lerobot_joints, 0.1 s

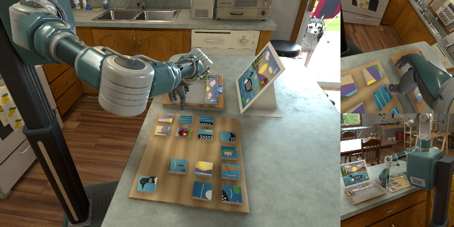R joints 75 53 -93 101 112 -59 -67, 453 -107 989, 0 -1 -100, -24 97 -1, 58, tips 15 10 124, 23 83 125, 6 83 125, -10 40 66, -22 39 59. Torso joints 817. Base. Camera 287 -835 1472, 15 80 -58, 98 -20 -2
{"j1.pos": 75.0, "j2.pos": 53.0, "j3.pos": -92.7, "j4.pos": 101.2, "j5.pos": 112.0, "j6.pos": -59.2, "j7.pos": -67.1, "grip.pos": 60, "thumb_x.pos": 15.0, "thumb_y.pos": 10.2, "thumb_z.pos": 124.4, "index_x.pos": 23.4, "index_y.pos": 82.8, "index_z.pos": 125.3, "middle_x.pos": 6.2, "middle_y.pos": 83.1, "middle_z.pos": 125.3, "ring_x.pos": -9.9, "ring_y.pos": 39.8, "ring_z.pos": 65.7, "little_x.pos": -21.7, "little_y.pos": 39.4, "little_z.pos": 59.1, "t1.pos": 816.8, "forward.pos": 0.0, "left.pos": 0.0, "turn_left.pos": 0.0}

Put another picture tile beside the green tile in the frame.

{"j1.pos": 73.9, "j2.pos": 54.5, "j3.pos": -91.2, "j4.pos": 99.5, "j5.pos": 116.1, "j6.pos": -74.9, "j7.pos": -89.7, "grip.pos": 60, "thumb_x.pos": 15.0, "thumb_y.pos": 9.6, "thumb_z.pos": 124.4, "index_x.pos": 23.4, "index_y.pos": 82.7, "index_z.pos": 125.3, "middle_x.pos": 6.2, "middle_y.pos": 83.2, "middle_z.pos": 125.3, "ring_x.pos": -10.0, "ring_y.pos": 39.8, "ring_z.pos": 66.0, "little_x.pos": -21.2, "little_y.pos": 39.4, "little_z.pos": 58.4, "t1.pos": 816.8, "forward.pos": 0.1, "left.pos": 0.0, "turn_left.pos": 0.0}
